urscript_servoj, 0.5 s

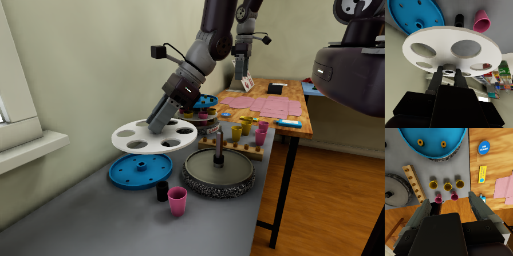R joints 26 16 33 101 0 30 -25, 379 -342 260, 0 0 -100, 0 -100 0, 94. L joints -22 28 40 100 -102 36 -18, 468 164 206, 47 43 -77, -67 74 0, 31. Torso joints 869. Base. Camera 209 515 370, 39 -84 -38, -91 -42 -1
servoj([0.4462, 0.2839, 0.5716, 1.7651, -0.0023, 0.5221, -0.4442]) # right
rq_move(0) # right
servoj([-0.3784, 0.4939, 0.7017, 1.7421, -1.7740, 0.6239, -0.3154]) # left
rq_move(171) # left
set_torso([0.869])
set_base([0.000, 0.000, 0.0000])

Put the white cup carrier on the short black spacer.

servoj([0.4463, 0.2842, 0.5716, 1.7648, -0.0010, 0.5216, -0.4455]) # right
servoj([-0.7655, 0.4813, 0.6583, 1.8229, -1.4312, 0.6949, -0.2904]) # left
rq_move(255) # left
